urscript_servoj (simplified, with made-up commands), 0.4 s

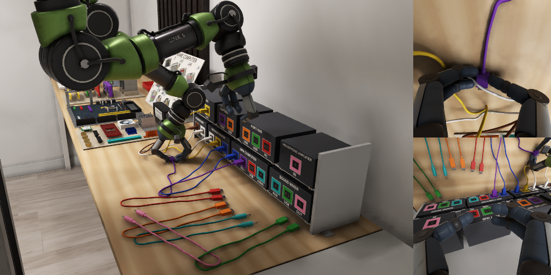R joints -11 1 104 -27 -98 -82, 503 -159 1015, 19 25 -95, -5 97 25, 27, tips 0 -22 129, 12 22 131, -12 22 131. L joints -13 20 35 -2 -95 2, 431 153 780, 1 5 -100, -98 21 0, 17, tips 0 17 128, 12 -14 130, -12 -19 130. Torso joints 827. Base. Camera 56 -936 1305, 39 85 -36, 91 -42 0
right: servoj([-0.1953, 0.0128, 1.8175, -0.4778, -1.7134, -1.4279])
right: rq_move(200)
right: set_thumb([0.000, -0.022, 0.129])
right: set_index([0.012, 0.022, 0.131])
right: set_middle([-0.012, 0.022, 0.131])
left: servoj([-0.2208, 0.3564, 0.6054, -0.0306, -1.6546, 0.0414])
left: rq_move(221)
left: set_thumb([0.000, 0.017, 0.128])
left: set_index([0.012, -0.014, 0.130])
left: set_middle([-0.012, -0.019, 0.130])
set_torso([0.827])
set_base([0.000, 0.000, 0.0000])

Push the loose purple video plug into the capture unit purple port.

right: rq_move(199)
right: set_middle([-0.012, 0.023, 0.131])
left: servoj([-0.2216, 0.3567, 0.6012, -0.0306, -1.6535, 0.0411])
left: rq_move(255)
left: set_thumb([0.000, 0.005, 0.122])
left: set_index([0.012, -0.004, 0.125])
left: set_middle([-0.012, -0.008, 0.125])
set_base([0.000, 0.000, 0.0001])
